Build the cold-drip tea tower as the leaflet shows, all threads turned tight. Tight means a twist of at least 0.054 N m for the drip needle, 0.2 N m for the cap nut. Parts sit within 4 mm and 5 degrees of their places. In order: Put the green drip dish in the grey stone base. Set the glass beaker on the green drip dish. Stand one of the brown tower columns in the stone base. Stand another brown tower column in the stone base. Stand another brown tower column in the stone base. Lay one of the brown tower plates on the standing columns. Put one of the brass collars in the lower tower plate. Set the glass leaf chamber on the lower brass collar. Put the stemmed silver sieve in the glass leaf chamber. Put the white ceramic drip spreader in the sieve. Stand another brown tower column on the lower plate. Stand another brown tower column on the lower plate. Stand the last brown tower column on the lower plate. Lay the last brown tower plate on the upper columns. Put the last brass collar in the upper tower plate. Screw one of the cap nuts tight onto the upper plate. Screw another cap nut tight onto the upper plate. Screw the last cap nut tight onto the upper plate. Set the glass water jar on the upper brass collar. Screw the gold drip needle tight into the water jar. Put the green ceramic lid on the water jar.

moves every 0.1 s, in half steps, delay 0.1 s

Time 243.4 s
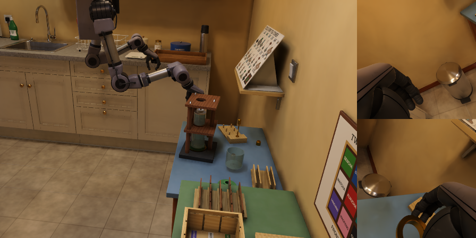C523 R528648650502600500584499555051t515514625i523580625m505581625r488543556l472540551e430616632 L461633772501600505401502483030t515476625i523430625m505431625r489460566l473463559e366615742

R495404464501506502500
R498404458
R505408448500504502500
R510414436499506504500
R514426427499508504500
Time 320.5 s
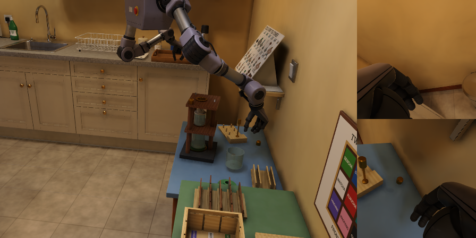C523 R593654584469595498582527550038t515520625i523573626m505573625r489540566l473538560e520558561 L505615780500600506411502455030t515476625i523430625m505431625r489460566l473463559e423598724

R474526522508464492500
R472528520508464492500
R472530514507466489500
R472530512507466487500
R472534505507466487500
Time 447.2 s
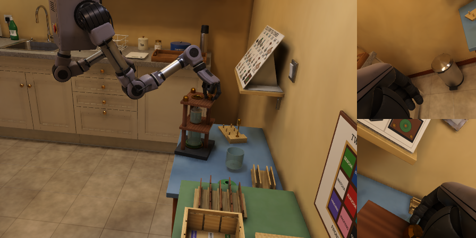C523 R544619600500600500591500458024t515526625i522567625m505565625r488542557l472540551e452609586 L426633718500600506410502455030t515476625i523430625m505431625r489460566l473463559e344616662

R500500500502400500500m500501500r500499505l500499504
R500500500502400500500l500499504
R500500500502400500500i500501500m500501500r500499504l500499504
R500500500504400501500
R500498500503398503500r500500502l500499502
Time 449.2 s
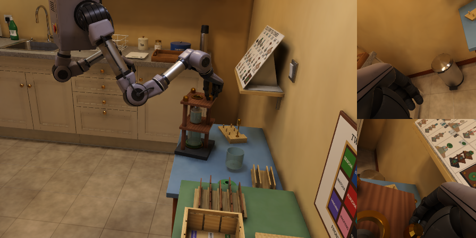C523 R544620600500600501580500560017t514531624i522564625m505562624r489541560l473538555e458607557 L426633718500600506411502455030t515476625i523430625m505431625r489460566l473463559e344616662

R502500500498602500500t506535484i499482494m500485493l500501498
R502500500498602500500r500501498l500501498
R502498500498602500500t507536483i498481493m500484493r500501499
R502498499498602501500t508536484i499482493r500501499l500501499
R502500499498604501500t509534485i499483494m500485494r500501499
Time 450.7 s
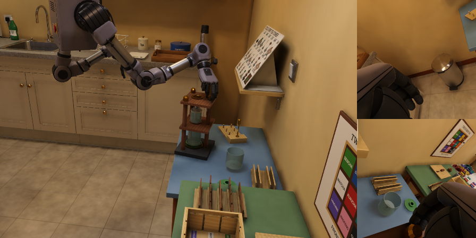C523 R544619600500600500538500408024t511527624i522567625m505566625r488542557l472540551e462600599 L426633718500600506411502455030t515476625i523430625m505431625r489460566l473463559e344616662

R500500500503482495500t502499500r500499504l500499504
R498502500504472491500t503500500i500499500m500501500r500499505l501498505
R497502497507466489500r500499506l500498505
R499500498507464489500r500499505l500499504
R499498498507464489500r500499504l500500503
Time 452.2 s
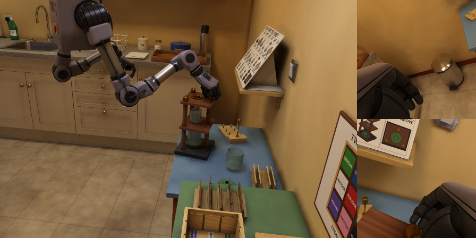C523 R544619599510596526594500467026t515526624i522568625m505567625r489540565l473538559e448613572 L426633718500600505410502455030t515476625i523430625m505431625r489460566l473463559e344616662

R503500497513466499500m500501501
R502500499513466499500
R502502499513464499500
R503500497514464501500
R503500497512470501500r500500501
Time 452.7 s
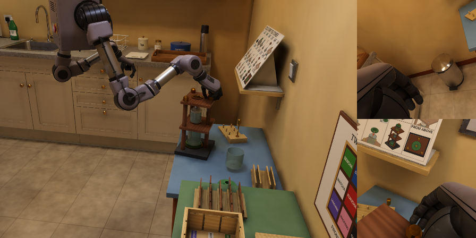C523 R544619600501592538600500499027t515526624i522568625m505568626r489540565l473538559e450610551 L426633718500600505410502455030t515476625i523430625m505431625r489460566l473463559e344616662

R501500496508484500500
R500502498504494501500
R500500500
Rt500502500i500498500
R500500500t500504500i500495500
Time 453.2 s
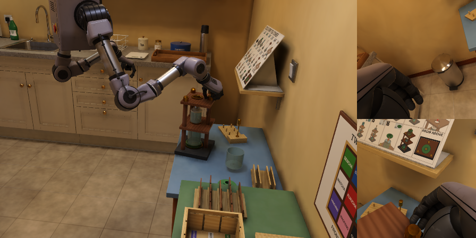C523 R544619599494590543599500513027t515526624i522568625m505569626r489540566l473538559e453605542 L426633718500600506410502455030t515476625i523430625m505431625r489460566l473463559e344616662

Rt500504500
Rt500499500i500495500
Rt501510497i500495498m500494498r500500499
Rt503526491i499487496m500486495r500500497l500500498
Rt505540481i498481492m500480491
Rt505540481i498480492m500480491r500500497l500500497
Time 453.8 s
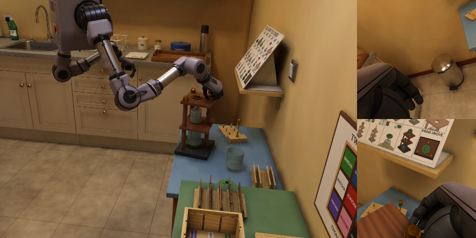C523 R544619599494590543599500513022t515529624i522564625m505567625r489540565l473538559e453605542 L426633718500600506411502455030t515476625i523430625m505431625r489460566l473463559e344616662

R500500500500504500500t505540480i498479492m500479491r500500497
R500500500500518500500i498478491m500485494r500500497l500500498
R498500500500532500500r500500497l500500498
R498500500500536500500t507539480r500500497l500500498
R499502498500536500500t509539481l500501498
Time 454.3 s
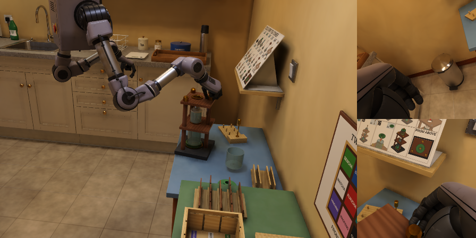C523 R544619599500590544600500501017t512531623i522563625m505563624r489540560l473538555e450608546 L426633718500600506411502455030t515476625i523430625m505431625r489460566l473463559e344616662

R499502498500538500500t511538481m500483492r500501498l500501498
R499502498500538502500
R499502498500538502500
R499502498500540500500t513538481r500501499l500501498
R498502500498540500500
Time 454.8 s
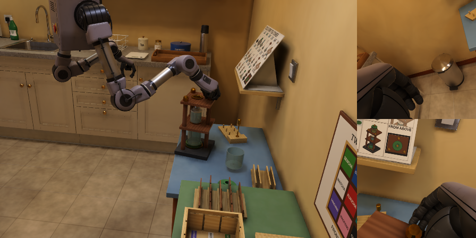C523 R543619599513590542595500469017t510532623i522564625m505563624r488541558l473539553e445613560 L426633718500600506411502455030t515476625i523430625m505431625r489460566l473463559e344616662

R500502502498538500500
R500500502500538500500t513537482m500486493r500501499l500501500
R499500504500540500500
R499500504500538500500
R502500507500534500500t509525491i499485495m500493497
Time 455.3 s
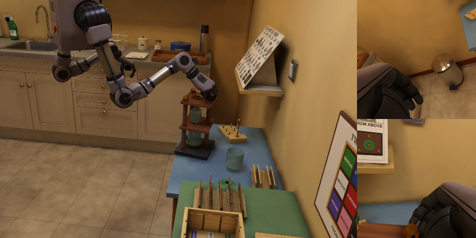C523 R543619599527590534579500438015t511532623i522564625m505560623r488542556l472540551e442615576 L426633718500600506410502455030t515476625i523430625m505431625r489460566l473463559e344616662

R504500507500520500500t502506499i500496499m500499500
Rt500499500i500501500m500502501
Rt501498500
Ri500501500m500502500
Rt502499500m500502500
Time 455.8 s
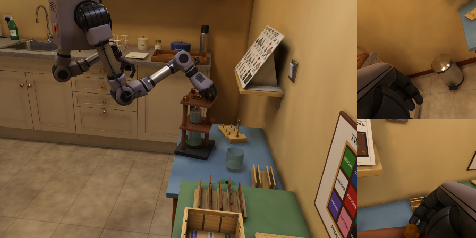C523 R543619599532590529569500427018t508530623i522566626m505562624r488542556l472540551e441614582 L426633718500600506411502455030t515476625i523430625m505431625r489460566l473463559e344616662

Rt501497500i500504500m500505500
Rt501497500i500503500m500505500
Rm500504500
Rm500501500
Rt500501500i500499500m500499500
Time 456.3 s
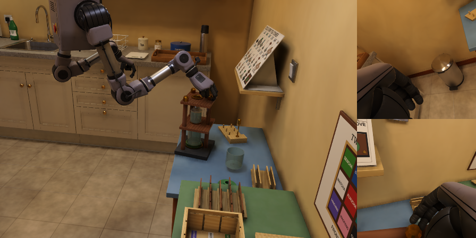C523 R543619599532590529568500427026t510527623i522568626m505567624r488542556l472540551e441614583 L426633718500600506411502455030t515476625i523430625m505431625r489460566l473463559e344616662

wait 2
R500500498500486500500t502499501m500500501r500498505l500498503
R503500497500470500500t503499501r500497506l500499504
R503500495500464500500r500498506l500499504
R501500496502464500500m500501501r500500503l500499503
R502500499502462500500m500502501
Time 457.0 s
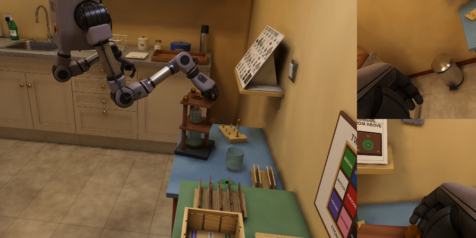C523 R544619599525590535582500443026t513526624i522568626m505566624r489540562l473539555e442615576 L426633718500600506410502455030t515476625i523430625m505431625r489460566l473463559e344616662

R502500499500462500500
R502500499500464500500m500502501
R502500499500464500500m500502501
R502500499500464500500m500502501
R502500499502464500500
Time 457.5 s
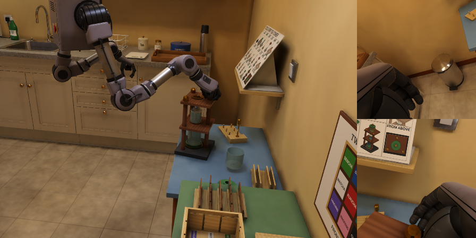C523 R544619599512590541597500474026t513526624i522568626m505567625r489540563l473538556e445613560 L426633718500600506410502455030t515476625i523430625m505431625r489460566l473463559e344616662

R502500499502464500500m500502501
R502500499500466500500
R502500499500478500500
R500502500502492500500
Rt501500500r500500501l500500501
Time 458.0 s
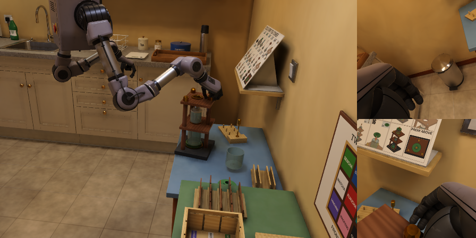C523 R544619599500590543600500500027t513526624i522568626m505568626r489540563l473538556e450608546 L426633718500600506410502455030t515476625i523430625m505431625r489460566l473463559e344616662

R500500500t502501501i500497500m500498500r500500503l500500503
Rt502505500i499494499m500499499
Rt501505500i499494499
Rt500506500i500499500
Rt501515496i499492498m500492498r500500499l500500499
Rt503530488i499484495m500485495r500500497l500500497
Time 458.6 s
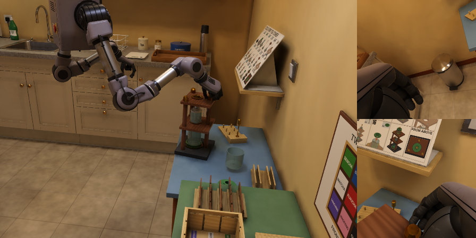C523 R544619599500590544600500500023t515529625i522566626m505568625r489540566l473538559e450608546 L426633718500600506410502455030t515476625i523430625m505431625r489460566l473463559e344616662

R500500500500502500500t506541479i498477491m500479491
R498500500500514500500m500479490r500500497
R498500500500528500500t506540479i498477491m500477490r500500497l500500498
R498500500500536500500t506540479i498476490m500484493l500500498
R498500500500538500500t507536482i498478491m500486494r500500497l500500498
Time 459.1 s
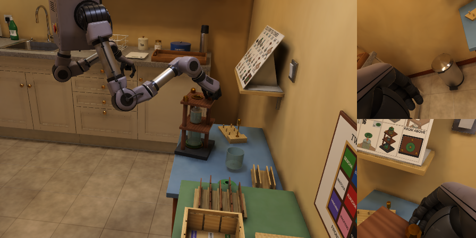C523 R544619599506590543599500487017t512532624i522564626m505563624r489540561l473538556e448610550 L426633718500600506411502455030t515476625i523430625m505431625r489460566l473463559e344616662

R499502498500538500500t510539480i498476490m500483492l500501498
R499502498500538502500t511537481m500483492r500501497l500501498
R498500500498536501500t512536482i498477491l500501498
R500500500498538500500t512535483m500485493r500501498l500501498
R500500502500538500500
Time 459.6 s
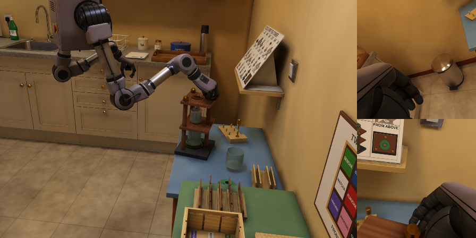C523 R543619599520590539589500454015t510533623i522564626m505563624r488541557l473539553e443614566 L426633718500600506410502455030t515476625i523430625m505431625r489460566l473463559e344616662

R500500502500538500500t513534484i498478491m500487494r500501499l500501499
R500500506500536500500t513533485m500490496l500501499
R502500507500536498500t513532485r500501499
R504498507500538498500t513531486m500492497
R506498510502534499500t510523491i499484494m500497499
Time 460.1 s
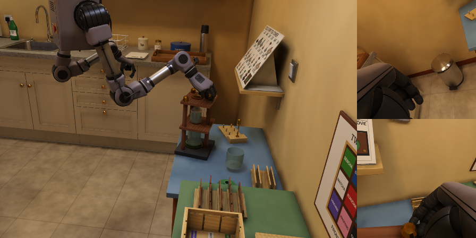C523 R542619598532590529568499427011t511534623i522563625m505557622r488542556l472540551e441615580 L426633718500600506410502455030t515476625i523430625m505431625r489460566l473463559e344616662

R508498510502520500500t503508498i500495499m500501500
Rt500499500i500501500m500502500r500500501
R508498508500502498500i500501500
Rt502498500i500501500m500501500
Ri500501500m500501500
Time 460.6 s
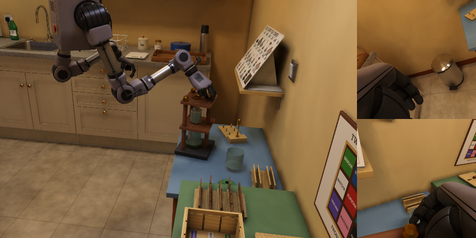C523 R543619599535590525558499419016t508532623i522566626m505560623r488543556l472540551e441613586 L426633718500600506411502455030t515476625i523430625m505431625r489460566l473463559e344616662

Rt503498500i500503500m500503500
Rt504495501i500504500m500506501r500499502l500499503
Rt505495501i500503500m500508502r500498506l501498505
Rt506496501i500500499m500507502r500498507l501498506
Rt503499500m500502501l500498505
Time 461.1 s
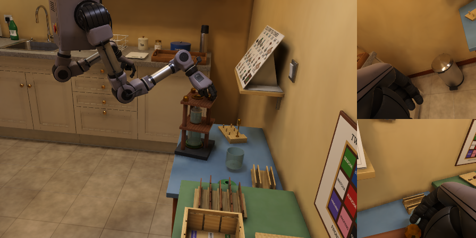C523 R543619599536590525558499419028t513526624i522569626m505568624r489541560l473539554e441613587 L426633718500600506411502455030t515476625i523430625m505431625r489460566l473463559e344616662

Ri500499500r500499504
Rm500499501l500500502
hold
Rt499500501l500500501
R500502500500498500500
R500502498502486500500
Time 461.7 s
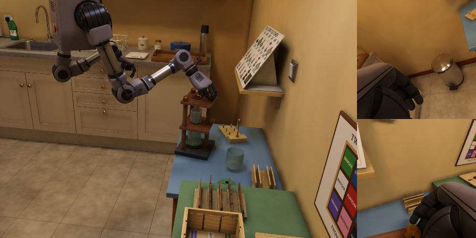C523 R543619599536590525558499419028t515525624i522568625m505568625r489540566l473538559e441613587 L426633718500600506410502455030t515476625i523430625m505431625r489460566l473463559e344616662

R502502499502472500500
R502502499500464500500
R502502499500464500500
R502502499500464500500m500502501
R502502499500464500500
